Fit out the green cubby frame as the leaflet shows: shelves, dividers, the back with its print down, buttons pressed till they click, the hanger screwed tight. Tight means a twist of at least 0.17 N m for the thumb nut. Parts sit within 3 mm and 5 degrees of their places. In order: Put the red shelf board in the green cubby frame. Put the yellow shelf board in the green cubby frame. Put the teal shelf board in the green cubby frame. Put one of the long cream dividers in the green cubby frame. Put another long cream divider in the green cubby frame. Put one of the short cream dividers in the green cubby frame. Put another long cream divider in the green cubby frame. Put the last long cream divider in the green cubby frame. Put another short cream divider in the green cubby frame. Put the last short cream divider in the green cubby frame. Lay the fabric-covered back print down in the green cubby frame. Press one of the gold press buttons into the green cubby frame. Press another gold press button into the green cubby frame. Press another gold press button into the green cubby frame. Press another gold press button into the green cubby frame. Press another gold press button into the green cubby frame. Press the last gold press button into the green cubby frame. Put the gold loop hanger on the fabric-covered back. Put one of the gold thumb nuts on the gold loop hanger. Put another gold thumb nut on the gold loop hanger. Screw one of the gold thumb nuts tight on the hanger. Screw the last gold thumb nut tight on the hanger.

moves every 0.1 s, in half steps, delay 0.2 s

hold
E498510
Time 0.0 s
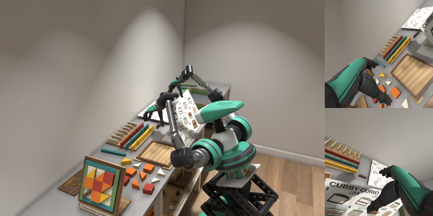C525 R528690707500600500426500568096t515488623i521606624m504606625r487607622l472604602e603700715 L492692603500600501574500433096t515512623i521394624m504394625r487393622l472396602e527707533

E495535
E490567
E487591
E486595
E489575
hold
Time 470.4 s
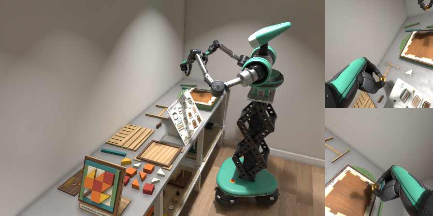C525 R599680855500600500410500544002t515533624i516557626m506545563r490543556l478542551e692674860 L553673762500600499557499418002t516466624i517443625m507455562r490457556l478458551e597671679

L531586569503494501500
L531586569500494500500
L533586568500496500500
L533584568500496500500
L532586567501496502500
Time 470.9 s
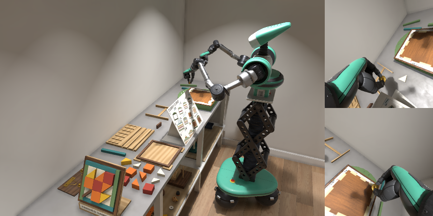C525 R599680855500600500410500544002t515533624i516557626m506545563r490543556l478542551e692674860 L561696780500600500561500421002t516466624i517443625m507455562r490457556l478458551e600681687

L531586567501494502500e518528542
L531586569
L531584569500494500500
L533586568
L532584565503494501500
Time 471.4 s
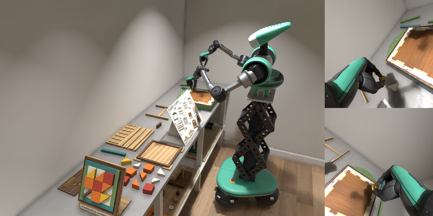C525 R599680855500600500410500544002t515533624i516557626m506545563r490543556l478542551e692674860 L569717798500600500564500423002t516466624i517443625m507455562r490457556l478458551e604688698

Rt503513496 L529584559503494501500
L522578545
L512570530
L503552512
L501532502
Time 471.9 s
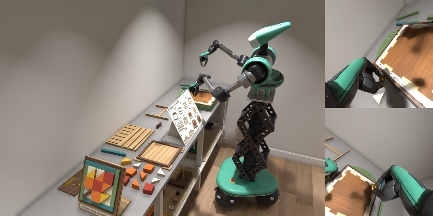C525 R599680855500600500410500544002t517533625i516557626m506545563r490543556l478542551e692674860 L577739813501600500567500425002t516466624i517443625m507455562r490457556l478458551e612695712

Rt501513496 L499514498
hold
hold
hold
L498510501
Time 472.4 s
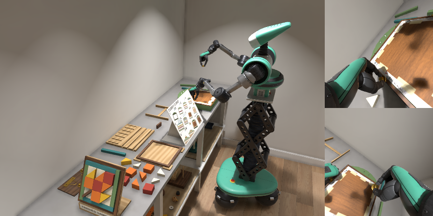C525 R599680855500600500410500544002t517533625i516557626m506545563r490543556l478542551e692674860 L577747815500600500567500425002t516466624i517443625m507455562r490457556l478458551e614697713

L498522501
Rt500513496 L498528501
L498526501
L498516501
L500508500
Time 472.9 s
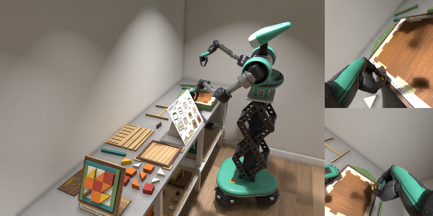C525 R599680855500600500410500544002t516533624i516557626m506545563r490543556l478542551e692674860 L577751815500600500567500425002t516466624i517443625m507455562r490457556l478458551e615697714

L500502500
L500504500
L500506500
L500506500
hold
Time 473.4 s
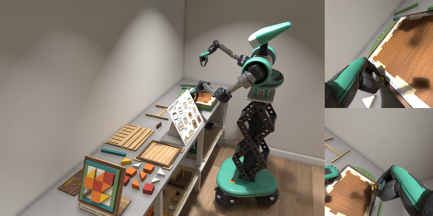C525 R599680855500600500410500544002t516534624i516557626m506545563r490543556l478542551e692674860 L577753815500600500567500425002t516466624i517443625m507455562r490457556l478458551e616698715

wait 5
L499500498
hold
hold
hold
L500504500
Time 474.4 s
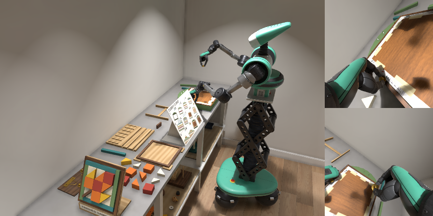C525 R599680855500600500410500544002t516534624i516557626m506545563r490543556l478542551e692674860 L577754815500600500567500425003t516466624i517443625m507455562r490457556l478458551e616698715

L500508500
L500510500
L499514498
L499516498t500489497
L499520498
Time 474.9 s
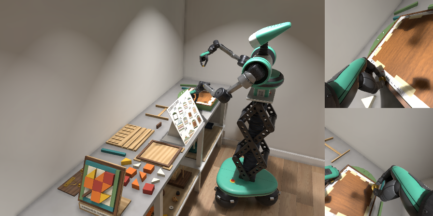C525 R599680855500600500410500544002t516534624i516557626m506545563r490543556l478542551e692674860 L577754815500600501567501425003t517467624i517443625m507455562r490457556l478458551e616698715

hold
hold
hold
L496502502500500500500
hold
hold
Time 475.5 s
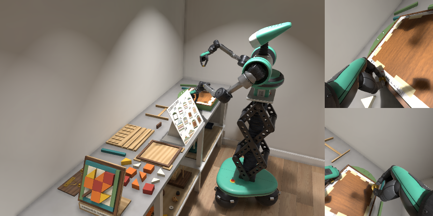C525 R599680855500600500410500544002t516534624i516557626m506545563r490543556l478542551e692674860 L577755816500600501567501425003t516467624i517444625m507455562r490457556l478458551e616698715

Li501508497
hold
L500500500
hold
hold
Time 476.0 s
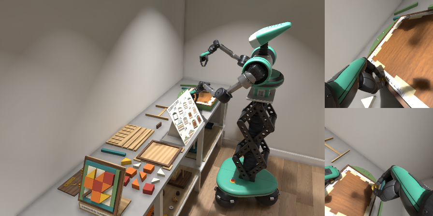C525 R599680855500600500410500544002t516534624i516557626m506545563r490543556l478542551e692674860 L577754816500600501567501425003t516468625i517444625m507455562r490457556l478458551e616698715

L498500501
R501502502 L498502501t500491497i501506498
R502512508500498500500 L497510499t500497499i500502499
R506526517500494500500 L499516498497500499500t500501500i500499500
R512550534500490500500 Lt500501500i500498500
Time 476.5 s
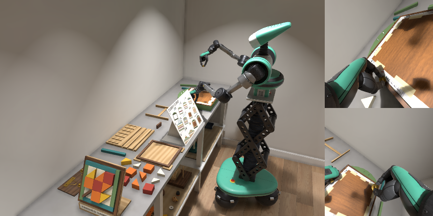C525 R599680856500600500410500544002t516534624i516557626m506545563r490543556l478542551e692674860 L577755816500600501567501425003t516468624i517444625m507455562r490457556l478458551e616698715

R517572548500486500500 L499512498t500502500i500498500
R519586557498484501500 L499510498t500503500i500497500
R521590561498482501500 L501506497t500506501i499491501m500500502r500501501l500501501
R523592560500482500500 L501502497t499507500i498488501m500503504r500501504l500500503
R523590560500482500500 L501496497t498508501i498490501m500500505l500501504
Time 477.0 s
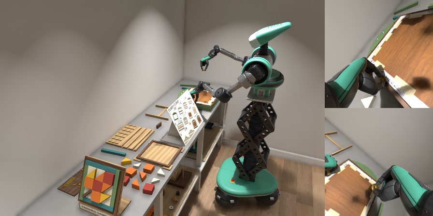C525 R603696866500600500406500533002t516534624i516557626m506545563r490543556l478542551e703677861 L577755816500600500567500425006t516470624i517443624m507455562r490457556l478458551e616698716

R523590560501482502500 L501480497i499497500m500501507r500501507l501502506
R524590559501482502500 L498458496t499502500i500501500m499500506l501502503
R524592559501482502500 L495432489t500497500m499500505r500501504l500500502
R524590557498482501500 L489416477l500500502
R521590557498482501500 L482408458t500497500m500500502r500500501
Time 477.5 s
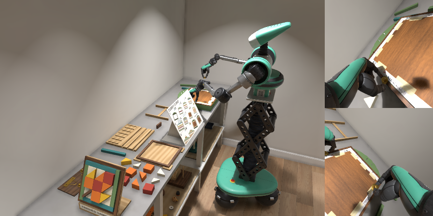C525 R609719881500600500402500517002t516534624i516557626m506545563r490543556l478542551e713680861 L576750815500600500567500426017t515477625i515432625m506457571r490459564l478460557e615698714

R518586551501482502500 L475406443m500500502r500500501
R514580538503488501500 L470406434e467474445
R510568524 L469406433e467470447
R505550511 L469406433l501501500e471470450
R502530504 L471408432e475470452
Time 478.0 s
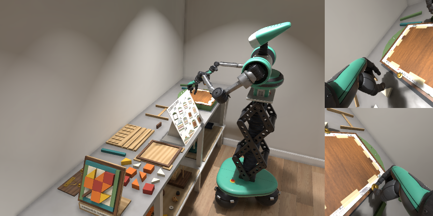C525 R613741894500600500400500504002t516534624i516557626m506545563r490543556l478542551e712684858 L571726803500600500567501426014t515473625i515433625m506457574r490460566l478460559e609694704

R499514498 L469406433
L469408431
L468412429
L467420423
L462430414
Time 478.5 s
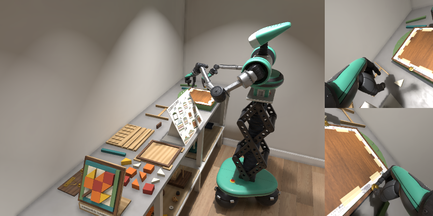C525 R613747895500600500400500504002t516534624i516557626m506545563r490543556l478542551e710687857 L563703786500600500567500426013t515473625i515433625m506457574r490460566l479461559e603686692

L457442407
L455450404
L457454403
L458456405
L462460412
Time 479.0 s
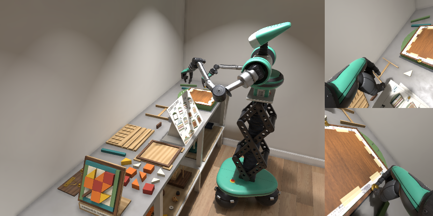C525 R613747895500600500400500504002t516534624i516557626m506545563r490543556l478542551e710687857 L553688763500600500567500426013t515473625i515433625m506457574r490460566l479461559e601679678

L469468433
L478480455
L489490478
hold
hold
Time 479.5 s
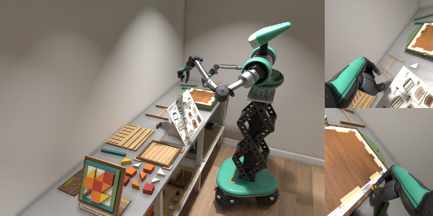C525 R613747894500600500400500504002t516534624i516557626m506545563r490543556l478542551e710687857 L546680746501600500567500426013t515473625i515433625m506457574r490460566l479461559e602674667

hold
R503508501
R505516502
R505524502
R504522500
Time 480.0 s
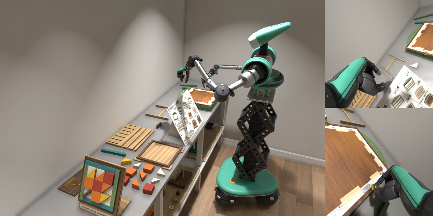C525 R614748895500600500400500504002t516534624i516557626m506545563r490543556l478542551e710687857 L546680745501600500567500426013t515473625i515433625m506457574r490460566l479461559e602673667

R502516499
hold
R500502500
R501504502
R500506500
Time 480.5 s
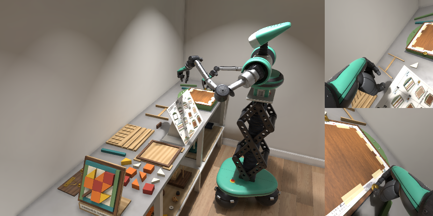C525 R614752895500600500400500504002t516534624i516557626m506545563r490543556l478542551e710689856 L546680745501600500567500426013t515473625i515433625m506457574r490460566l479461559e602673667

R500506500
hold
hold
hold
R500504500
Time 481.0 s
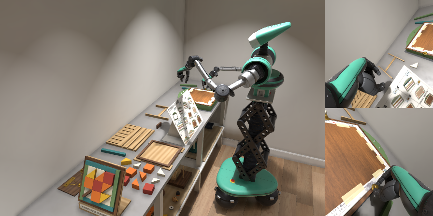C525 R614753895500600500400500504002t516534624i516557626m506545563r490543556l478542551e709689855 L546680745501600500567500426013t515473625i515433625m506457574r490460566l479461559e602674667

R500508500
R500510500
R500510500
R500514500
R500516500
R500516500
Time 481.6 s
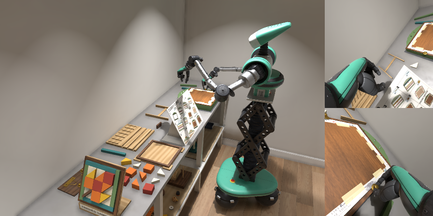C525 R614754895500600500400500504002t516533624i516557626m506545563r490543556l478542551e709689855 L546680745500600500567500426013t515473625i515433625m506457574r490460566l479461559e602673667

hold
hold
R499502503500500500500
hold
hold
hold
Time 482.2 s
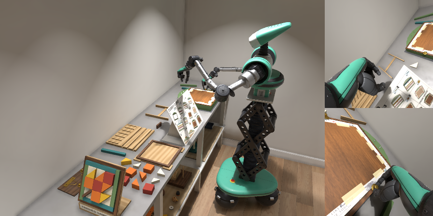C525 R614754895500600500400500504002t516533625i516556626m506545563r490543556l478542551e709689855 L546680745501600500567500426013t515473625i515433625m506457574r490460566l479461559e602674667

hold
R500500500
hold
hold
hold
R500500500
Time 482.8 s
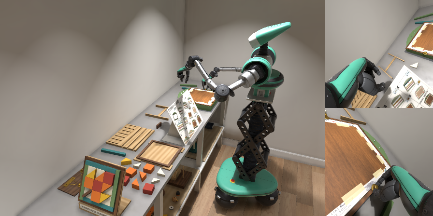C525 R614754895500600500400500504003t516532625i516556626m506545563r490543556l478542551e709689855 L546680745501600500567500426013t515473625i515433625m506457574r490460566l479461559e602674667

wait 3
R500506500t500512496i501490496 L496488493
R501514502t500505499i501495499 L492472484
R503512501499498498500t501500500i500501500 L484448468
R503510501t500499500 L478428460
R503508501t500498500i500502500 L472414451
R502504499t500498500i500503500 L472410447
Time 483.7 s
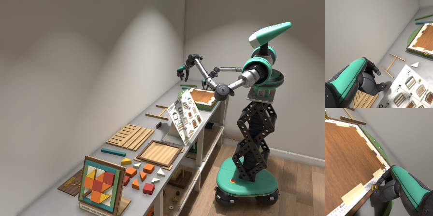C525 R614754895499600500400499504004t516532625i516556626m506545563r490543556l478542551e709690855 L544674742500600500567500426013t515473625i515433625m506457574r490460566l479461559e602671667

R502502499t500496500i500506500 L474412446
R502496499t499492500i498513500m500499505r500498504l500499504 L477418449
R502480499i498514500m500499504r500499503l500499503 L483436461
R500460500t499498500i498508500m500499507r500498506l501498505 L488458475
R496436491t500503500i499500500m500500505r500499504l500500503 L495480489
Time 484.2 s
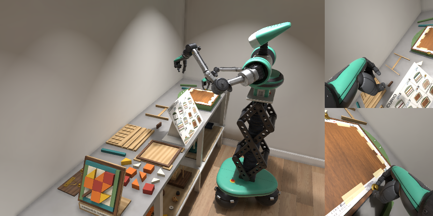C525 R614754895500600500400500503011t516526625i516562626m506544564r490542557l478541552e709689855 L538653729501600500567500426013t515473625i515433625m506457574r490460566l479461559e598660668

R492418479i500497500m500501504l500500503
R486408462500496500500m500500502r500500502
R481404451500492500500m500500502r500500502l501500502
R475404443498490501500m500500502r500500502
R474404442497490499500i500499500m500500502r500500502
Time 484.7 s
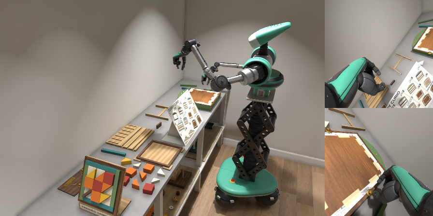C525 R613738891500600500400500503014t515526625i515568626m506544571r490540563l478540557e713685858 L536647725501600500567499426013t515473625i515433625m506457574r490460566l479461559e597657669

R473404440499490498500r500500502l500499501
R473404440500490500500
R473404440500490500500 L500498500501500502500
R474406437498490501500
R474404437498492501500
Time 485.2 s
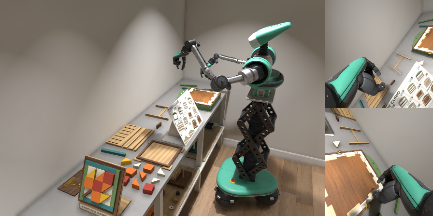C525 R606713876500600501400500494014t515526625i515567626m507543574r490540566l478539559e711680861 L536647725501600500567499426013t515473625i515433625m506457574r490460566l479461559e597657669

R473406440499492498500 L499500498
R475408443499492498500
R476416447500492500500
R483436460500492500500
R489456472
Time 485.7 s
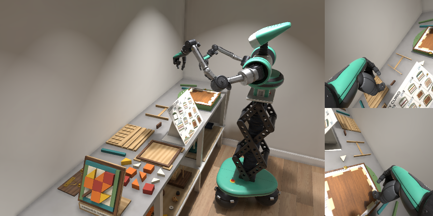C525 R600690861500600500401500487014t515526625i515567626m507543574r490540566l478539559e699676862 L536647725500600500567500426013t515473625i515433625m506457574r490460566l479461559e597657668

R494478487
hold
hold
hold
hold
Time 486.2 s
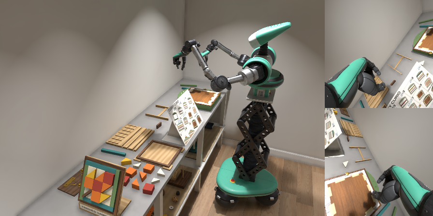C525 R597680854500600500401500484014t515526625i515567626m507543574r490540566l478539559e693673861 L536647725500600500567500426013t515473625i515433625m506457574r490460566l479461559e597657668

R502500499 B500502499
B499508495
B498516490
B496525485
B495533481
B494541476
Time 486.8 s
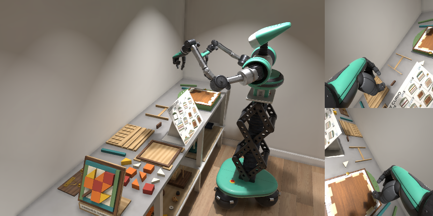C525 R598680854500600499401500485014t515526625i515567626m507543574r490540566l478539559e693673858 L535647726500600500566500425013t515473625i515433625m506457574r490460566l479461559e595657667

B494547473
B494551470
B494553469
B493555467
B493555468
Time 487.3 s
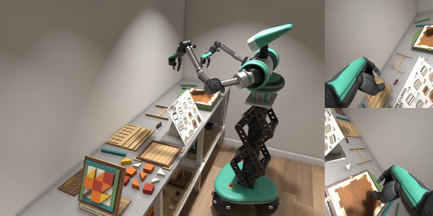C525 R600680840500600500400500493014t515526625i515567626m507543574r490540566l478539559e696673838 L527647718500600500559500420013t515473625i515433625m506457574r490460566l479461559e582657655

B493553469
B494549471
B494545473
B495539477
L502500506 B496531482
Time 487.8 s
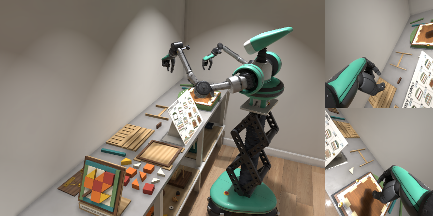C525 R602680824500600500400500504014t515526625i515567626m507543574r490540566l478539559e698673811 L516647710500600500550500413013t515473625i515433625m506457574r490460566l479461559e564657642

B497522487
B498513492
B498506496
B497506497
B495511493
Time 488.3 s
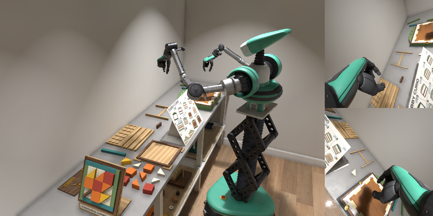C525 R602680815500600500401500510014t515526625i515567626m507543574r490540566l478539559e697673797 L509648707500600501545500411013t515473625i515433625m506457574r490460566l479461559e554657636

B492519488
B489526484
B486533480
B484538476
B482542473
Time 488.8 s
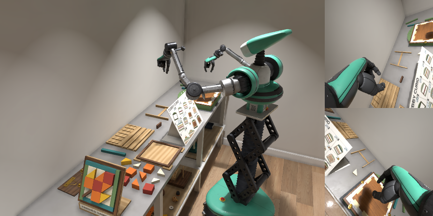C525 R605680811500600499401500514014t515526625i515567626m507543574r490540566l478539559e698673788 L509647706500600500542500409013t515473625i515433625m506457574r490460566l479461559e550657632

B481545472
B480547470
B479548470
B480548470
B481547471
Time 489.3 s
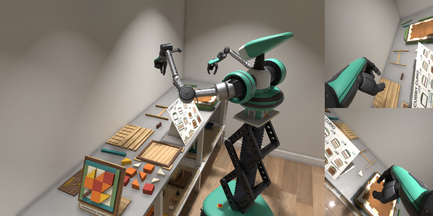C525 R609680794500600500403500523014t515526625i515567626m507543574r490540566l478539559e700673763 L504647698500600500533500406013t515473625i515433625m506457574r490460566l479461559e538657621

B482544472
B483539475
B485534479
B487529482
B490522486
